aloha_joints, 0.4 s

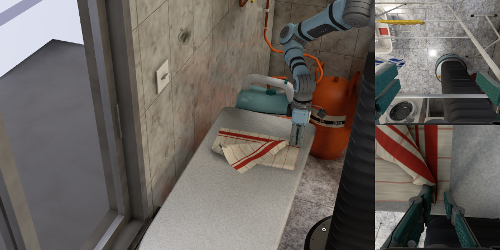R joints -37 46 128 35 -82 112, 155 -331 902, 0 0 -100, -100 -8 0, 22. L joints 100 0 15 0 -116 0, 552 212 1293, 0 0 -100, 0 -100 0, 120. Torso joints 498. Camera 1605 -141 2008, -74 -32 -59, -38 93 -2
[1.747, 0.000, 0.270, 0.000, -2.017, -0.001, 1.00, -0.649, 0.799, 2.238, 0.618, -1.436, 1.956, 0.18, 0.498]

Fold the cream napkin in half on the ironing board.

[1.768, 0.000, 0.222, 0.000, -1.990, 0.000, 1.00, -0.611, 0.838, 2.261, 0.685, -1.512, 1.996, 0.18, 0.498]
